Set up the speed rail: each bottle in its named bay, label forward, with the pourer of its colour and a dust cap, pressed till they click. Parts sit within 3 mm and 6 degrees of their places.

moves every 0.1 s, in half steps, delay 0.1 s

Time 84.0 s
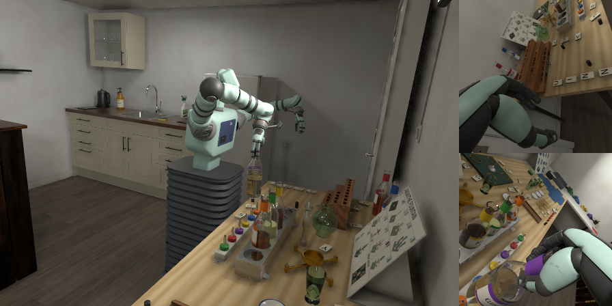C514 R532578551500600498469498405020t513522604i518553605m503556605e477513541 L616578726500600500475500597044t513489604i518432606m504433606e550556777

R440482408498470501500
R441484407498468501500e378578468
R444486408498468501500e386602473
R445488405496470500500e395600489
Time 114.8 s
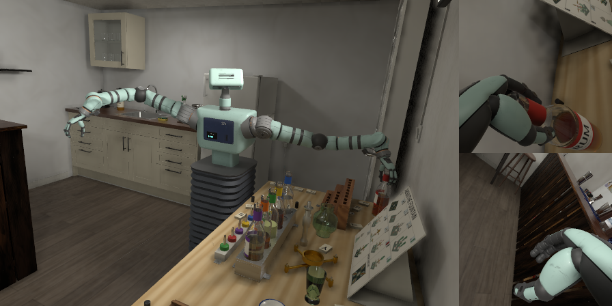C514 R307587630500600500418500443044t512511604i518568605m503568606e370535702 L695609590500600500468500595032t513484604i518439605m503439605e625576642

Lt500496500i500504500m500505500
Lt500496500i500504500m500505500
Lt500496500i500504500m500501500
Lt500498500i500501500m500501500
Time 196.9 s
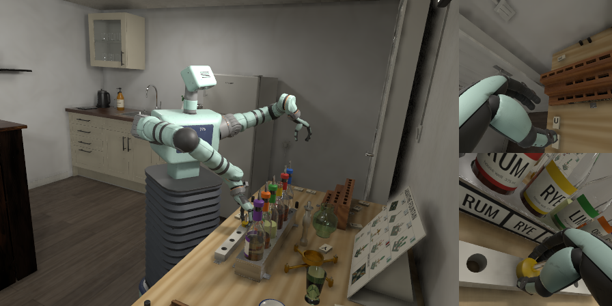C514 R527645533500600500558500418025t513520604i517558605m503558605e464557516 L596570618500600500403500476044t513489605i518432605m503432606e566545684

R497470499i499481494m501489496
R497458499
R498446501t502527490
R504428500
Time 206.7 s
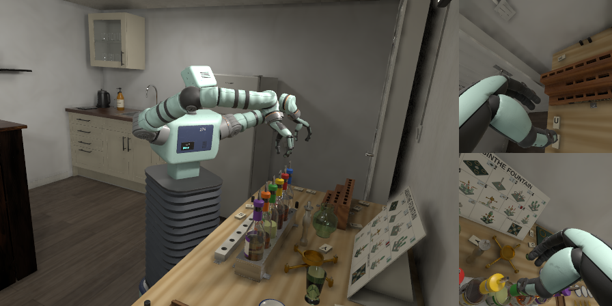C514 R556565523500600500558500419030t513518604i518560605m503560605e468522533 L596569620501600501403501475044t513489605i518432605m503432606e566546687

B496532544
B494540555
B493544559
B494542557
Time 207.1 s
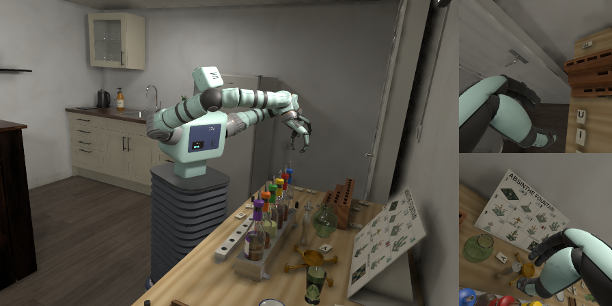C514 R582565553499600500570500429030t513518604i518560605m503560605e493522549 L607570655500600500408500461044t513489605i518432605m503432606e566546715

B495534546
B497522530
B499509512
hold
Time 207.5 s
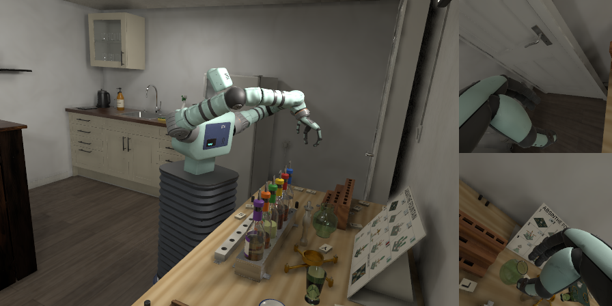C514 R595565575500600499577500436030t513518604i518560605m503560605e506521559 L610570678500600500412500452044t513489605i518432605m503432606e564545733

hold
R499498503
hold
hold
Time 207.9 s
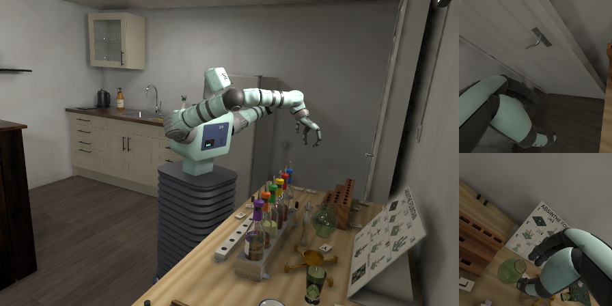C514 R595565572500600500577500436030t513518604i518560605m503560605e507522560 L609570676500600501412501452044t513489605i518432605m503432606e563546733

hold
hold
R493498492502500499500
hold
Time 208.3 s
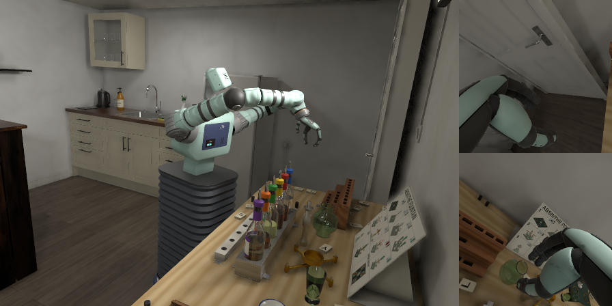C514 R595565573500600500577500436030t513518604i518560605m503560605e506522560 L609570676500600500412500452044t513489605i518432605m503432606e563545733

L497498502
R499508503e504508507 L499510503e500512500
R498526501e507520503 L498526501e503526498
R499544498e508532498 L499540498e505542497
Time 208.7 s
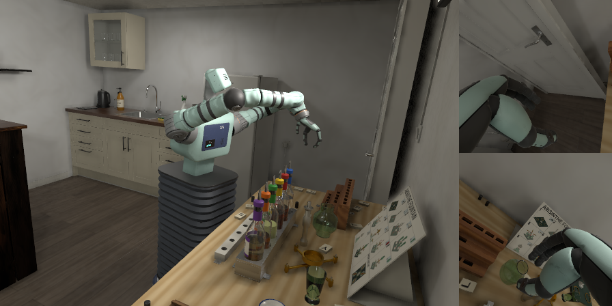C514 R595569573500600500577500436030t513518604i518560605m503560605e507523560 L610573677500600500412500452044t513489605i518432605m503432606e563548733

R500550496501500502500e509536495 L500546496501500502500e505546497
R497544495e509534495 L498542497e503546498
R495536499e506532494 L497536499e502544499
R494534501e506534494 L494536501e502546499
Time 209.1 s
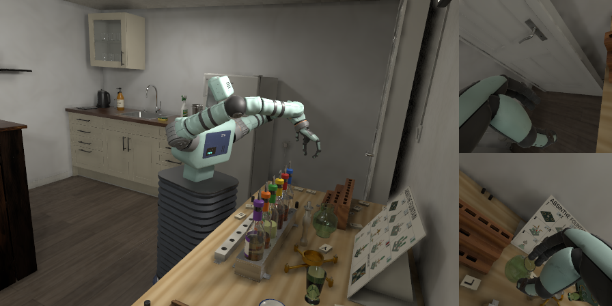C514 R596580572499600501577501436030t513518604i518560605m503560605e508531558 L610584676499600501412500452044t513489605i518432605m503432606e564558732

R495536503e508536493 L494536501e502546499
R495534503e506534494 L496534500e500542500
R496522500499500498500e504528495 L496526500499500498500e497536499
R494508501e502520499 L494510501e496526500
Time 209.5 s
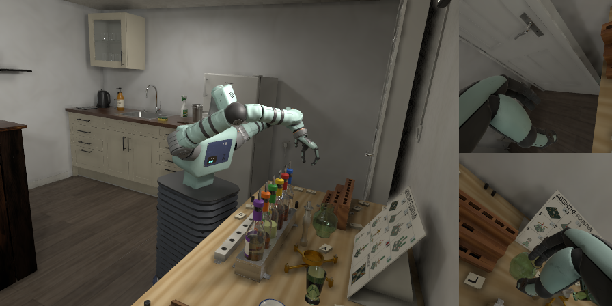C514 R595588573499600500577501436030t513518604i518560605m503560605e509537556 L610592676500600500412500452044t513489605i518432605m503432606e564568732

R492494502e500506504 L492496502e497506499
hold
hold
hold
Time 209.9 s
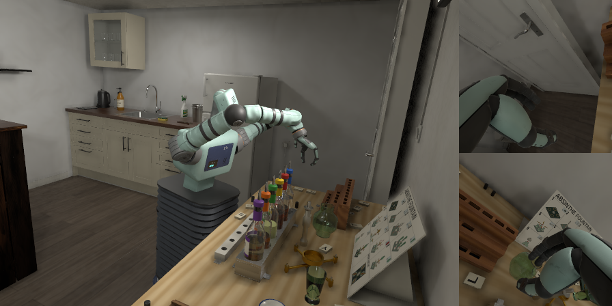C514 R595587573500600500577500436030t513518604i518560605m503560605e508537556 L609592677500600500412500452044t513489605i518432605m503432606e563569733

hold
R499512503500498500500
R499526510500496500500
R499544522500494500500
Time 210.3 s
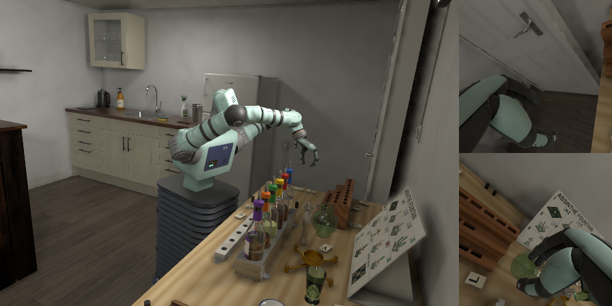C514 R595590574500600500578500437030t513518604i518560605m503560605e509538556 L610592677500600500412500452044t513489605i518432605m503432606e563569733

R500562531499492498500
R501574537499488498500
R500584542502486499500
R498584548502486499500
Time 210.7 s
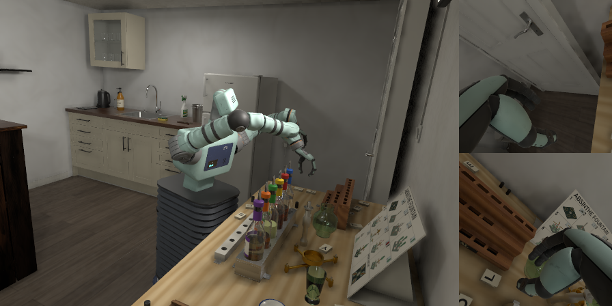C514 R596606582500600500583500444030t513518604i518560605m503560605e513545557 L609592677500600500412500452044t513489605i518432605m503432606e563569733

R499582552500486500500
R498582555500488500500e531558516
R498578555502488499500e532572506 Le503502498
R497572549502488499500e528570509
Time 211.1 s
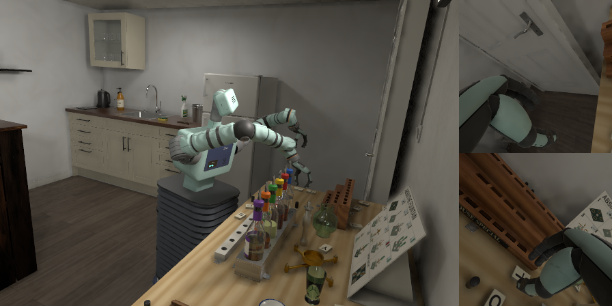C514 R596625594500600500588500452030t513518604i518560605m503560605e520557560 L609592677500600500412500452044t513489605i518432605m503432606e563569733

R497562542500490500500e521558515
R499546529500492500500e516550511
R499526517501494497500e511540503
R496514509e506528499
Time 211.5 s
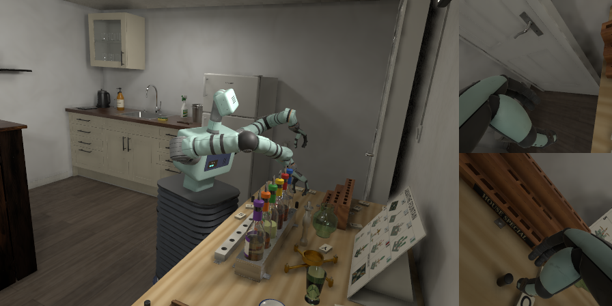C514 R596636601500600500591500458030t513518604i518560605m503560605e523567562 L609592677500600500412500452044t513489605i518432605m503432606e563569733

R497502502
hold
hold
R496510498
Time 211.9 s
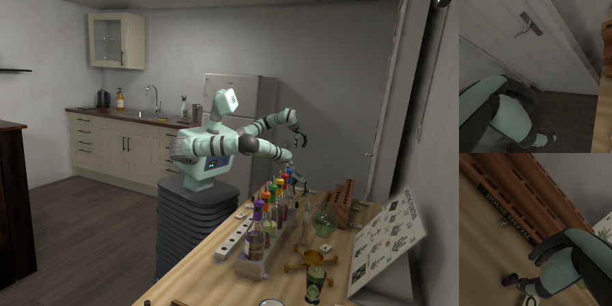C514 R596636601501600500591500458030t513518604i518560605m503560605e523568561 L609592677500600500412500452044t513489605i518432605m503432606e563569733

R495526496501500502500
R493540497
R495546499t500503500i500497500m500498500
R496540498t500505500i500495500m500495500
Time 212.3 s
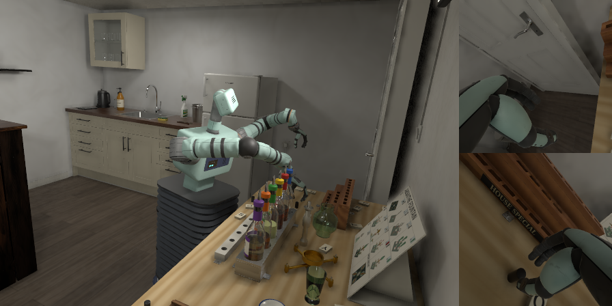C514 R596645601499600500591501458029t513518604i518560605m503560605e524573562 L609592677500600500412500452044t513489605i518432605m503432606e563569733

R497526499i500495500
Rt500504500i500494500m500495500
R496500500t500504500i500494500m500495500
Ri500494500m500495500
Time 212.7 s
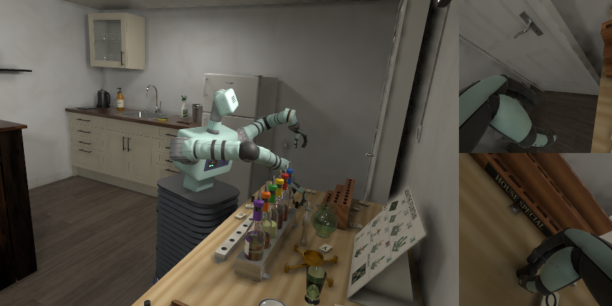C514 R596649601500600500591500458016t513524604i518552606m503553605e524576562 L609592677500600500412500452044t513489605i518432605m503432606e563569733

Rt500503500i500494500m500495500
Rm500495500
Rt500499500i500499499m500495500
Ri500500499m500495500
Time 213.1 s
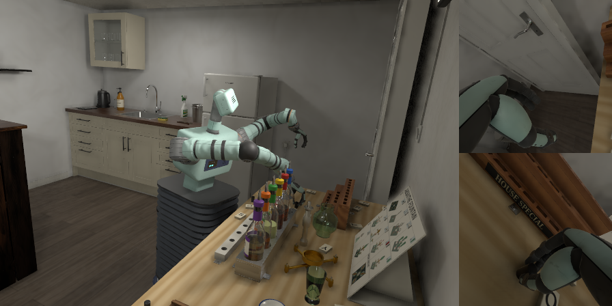C514 R596649601500600500591501458012t512523605i518549606m503548606e524576562 L609592677500600500412500452044t513489605i518432605m503432606e563569733

Rt500503499i500497499m500500499
R497494499t501508498i500494499m500500499
R497482499t501511498i499493498m500500499
R496466498m500498499
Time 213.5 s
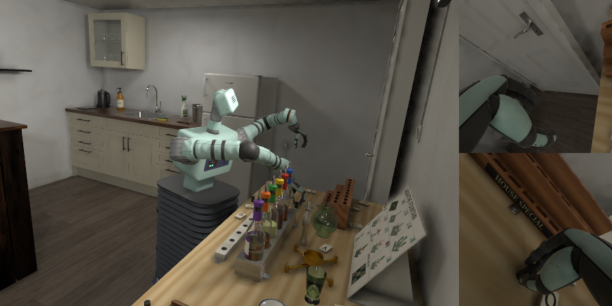C514 R596647601500600500591500458011t513525604i518548606m503548605e524575562 L610592677500600500412500452044t513489605i518432605m503432606e563569733

R491444489t501508498
R483422480i500493498
R477408470t501509498
R476402463t501510497i500492497m501497499
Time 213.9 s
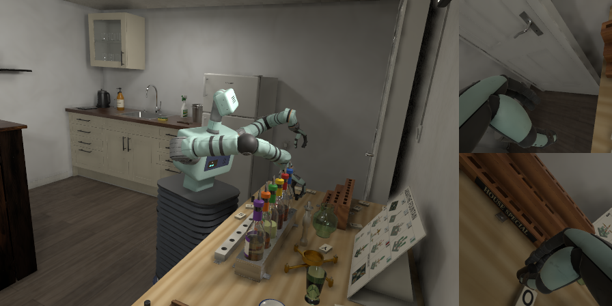C514 R593632596500600500591500458010t513525604i518548606m503548605e521563556 L609592677500600500412500452044t513489605i518432605m503432606e563569733

R475398462t501511497i499492497
R474398460498500501500i499492497e465444465
R475400459m500496498e462452464
R475400459
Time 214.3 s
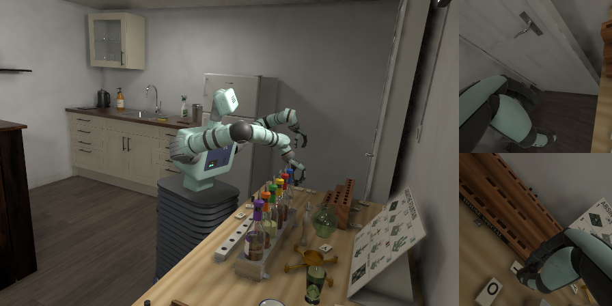C514 R588611588500600500591500458010t512525604i518547605m504548605e512550548 L609592677500600500412500452044t513489605i518432605m503432606e563569733

R476402456
R476400456
R474404453
R472406449m500497499
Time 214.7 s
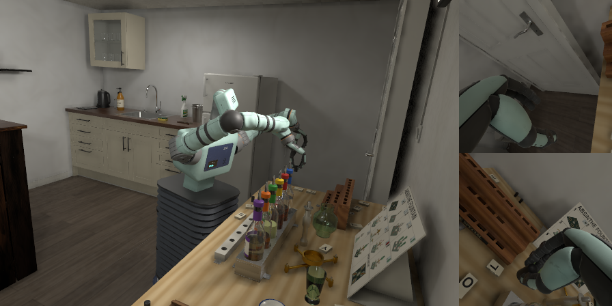C514 R583590578500600500591500458009t512525604i518547605m503548605e502540542 L609592677500600500412500452044t513489605i518432605m503432606e563569733

R469412444t502509498i499494498
R464420440t502510498i499493498
R461436435t502509498i499494498
R459456436t501510497i499492497
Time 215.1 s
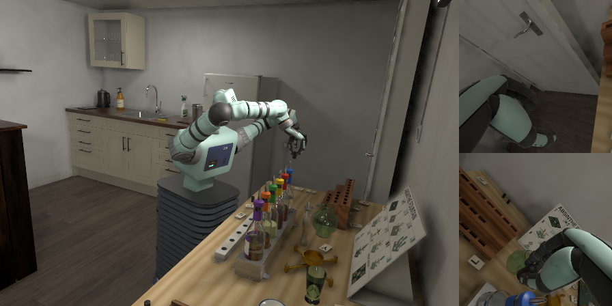C514 R576573565500600500591500458010t513525605i518548606m503548605e490534535 L609592677500600500412500452044t513489605i518432605m503432606e563569733

R466478448t501511497
R477492465t501510497i500493497
R488498484t501508498i500494498
R493498497
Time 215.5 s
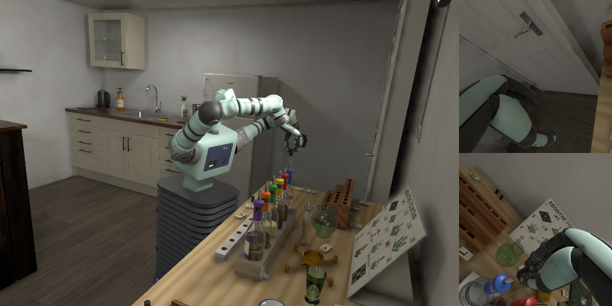C514 R571571557500600500591500458010t512525605i518547605m503548605e484533531 L609592676500600500412500452044t513489605i518432605m503432606e563569733

hold
hold
R499504498
R502512499
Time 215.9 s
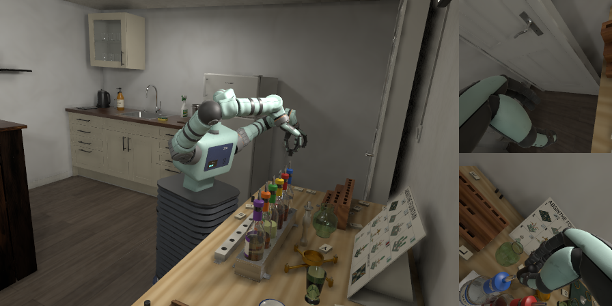C514 R571571557500600500591500458010t512525605i518547606m503548605e484533530 L609592677500600500412500452044t513489605i518432605m503432606e563569733

R500516500
R497518499
R497518499
R497518499
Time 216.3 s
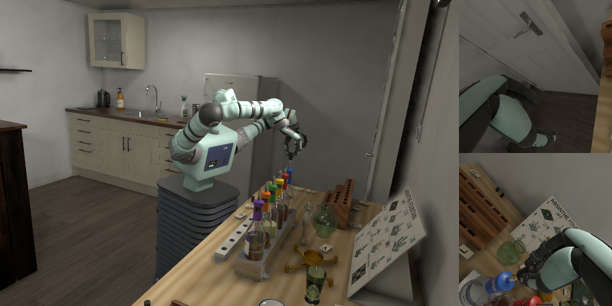C514 R572575557500600500591500458010t512525605i518547606m503548605e485535529 L609592677500600500412500452044t513489605i518432605m503432606e563569733

R497520499
R497524499
R496524500
R496518500t501506498i500495498m500498499
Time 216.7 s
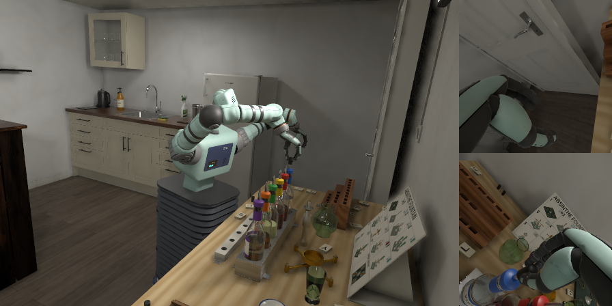C514 R572581557500600500591500458010t512525605i518547606m503548605e486537528 L609592677500600500412500452044t513489605i518432605m503432606e563569733

R497508499t500502500i500498500m500499500
Rt500499500i500501500m500501500
Rt500499500i500502500m500502500
Rt500498500i500503500m500502500
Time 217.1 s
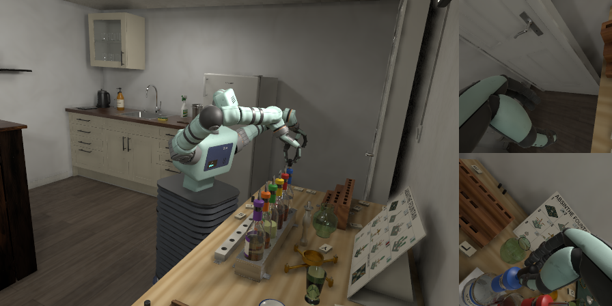C514 R572582557500600500591500458012t512524605i518548606m503549605e486538528 L609592677500600500412500452044t513489605i518432605m503432606e563569733

Rt500498500i500503500m500503500
R496496500t500495500i500507500m500507500
Rt501492500i500512500m500511500
Rt501495500
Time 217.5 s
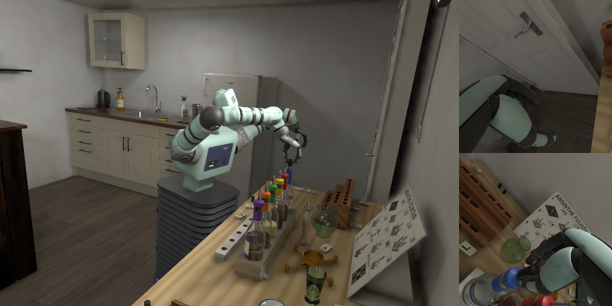C514 R572582557500600500591500458024t512519605i518555606m503556605e486538528 L609592677500600500412500452044t513489605i518432605m503432606e563569733

hold
hold
hold
R497496499
R497486499t500501500
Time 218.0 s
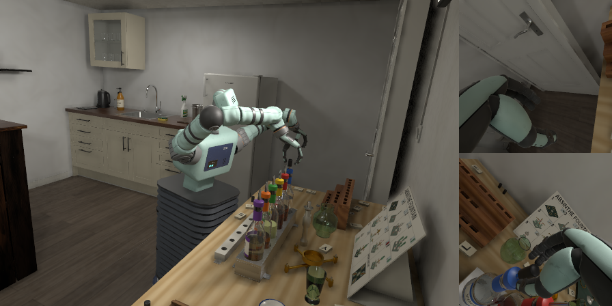C514 R572582557500600500591500458033t513516605i518562606m503561605e486538528 L609592677500600500412500452044t513489605i518432605m503432606e563569733

R499474498
R506468494
R512470488
R515484486
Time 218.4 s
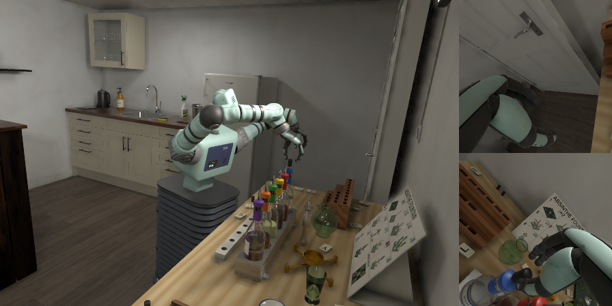C514 R573577556500600500591500458032t513517605i518562606m503561605e486536529 L609592677500600500412500452044t513489605i518432605m503432606e563569733

R514498489501500497500
R509506492
R501510495
R498514497
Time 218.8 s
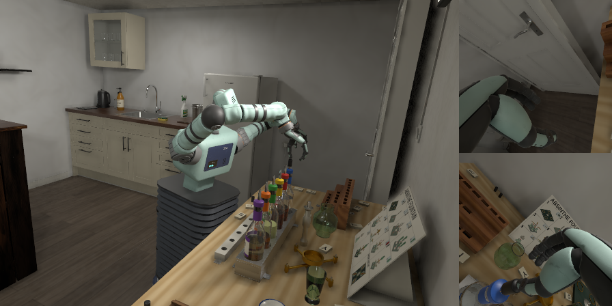C514 R576577554501600500591500458032t513517605i518562606m503561605e488537529 L609592677500600500412500452044t513489605i518432605m503432606e563569733

R501520497
R505526492
R506530491
R505530492
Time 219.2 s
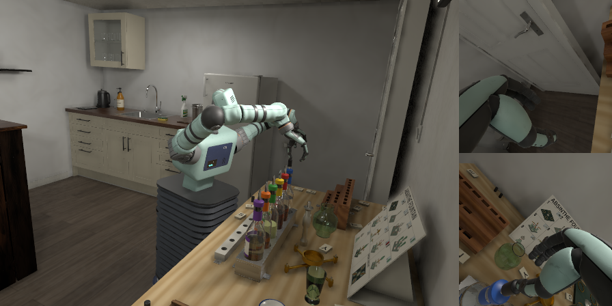C514 R576578554500600501591500458034t513515604i518562606m503561605e489538529 L609592677500600500412500452044t513489605i518432605m503432606e563569732

Rt499503500
hold
Rt499504500
hold
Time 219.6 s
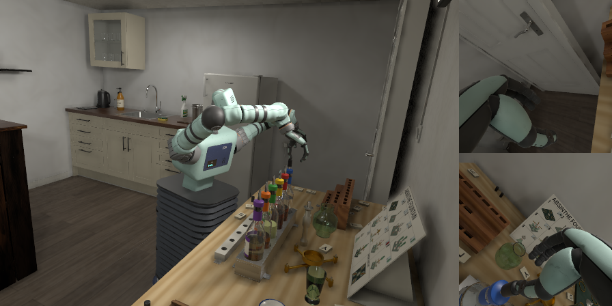C514 R577578554499600501591501458035t513514604i518562606m503561605e489538529 L609592677500600500412500452044t513489605i518432605m503432606e563569732

Rt499505501e509528483
Re512544474
Rt499506501e514550473
R501522495e512538481
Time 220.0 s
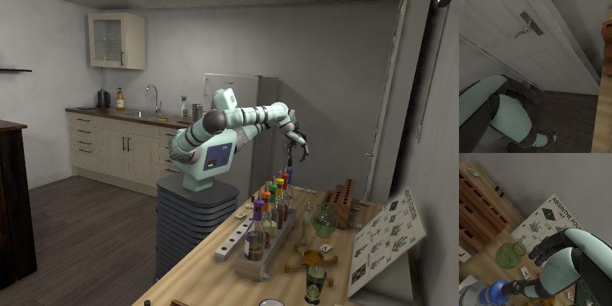C514 R577578554499600501591501458034t513515605i518562606m503561605e491544526 L609592677500600500412500452044t513489605i518432605m503432606e563569732

R498508497t499506500e502514492
R494490501496502498500t499506500e500500500
R494472509496504498500e499486510
R486464532498506497500t500501500
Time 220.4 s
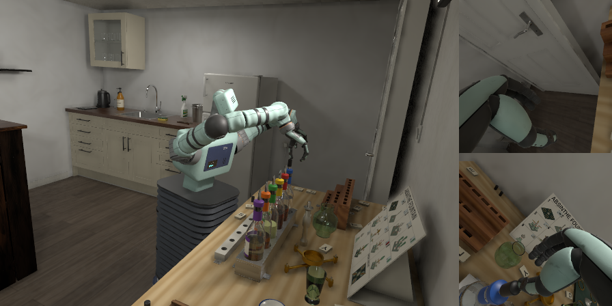C514 R577576554499600500590501457028t512521605i518562606m503561605e491544527 L610592676500600500412500452044t513489605i518432605m503432606e563569732

R475476559498510497500t501497500
R465500577499512498500
R462528584500514500500
R460550580500516500500
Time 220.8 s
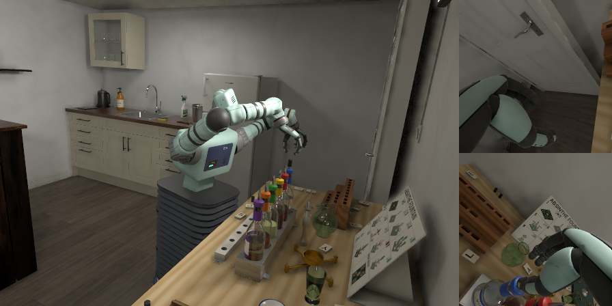C514 R570576570500600500586499449031t513518605i518562606m503561605e493539533 L609592677500600500412500452044t513489605i518432605m503432606e563569733

R457566572500518500500t500499500
R456574562500518500500
R454578556500516500500
R454584551500516500500e541528522
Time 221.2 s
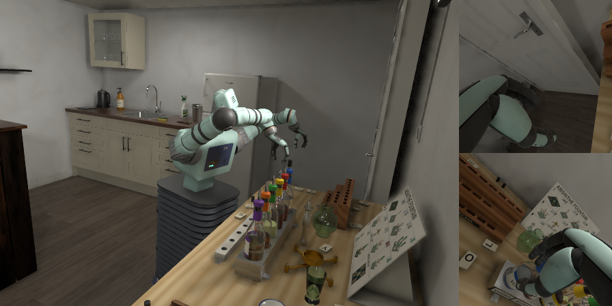C514 R561592584501600499579498438032t513517605i518562606m503561605e499540538 L609592677500600500412500452044t513489605i518432605m503432606e563569733

R453586547501516502500
R457588545501516502500
R457588545500516500500
R457588545500518500500
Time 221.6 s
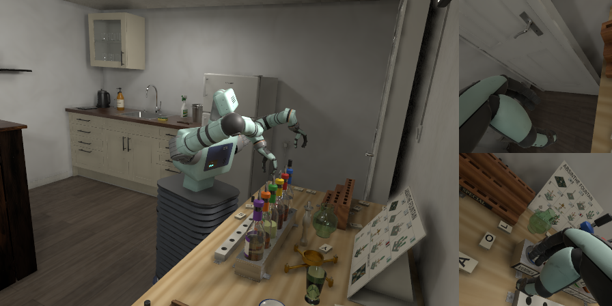C514 R552612594501600499570498429032t513517605i518562606m503561605e509547545 L609592677500600500412500452044t513489605i518432605m503432606e563569733

R458586546500518500500
R461582547500516500500e548556553
R463576548502514499500
R471560541502512499500
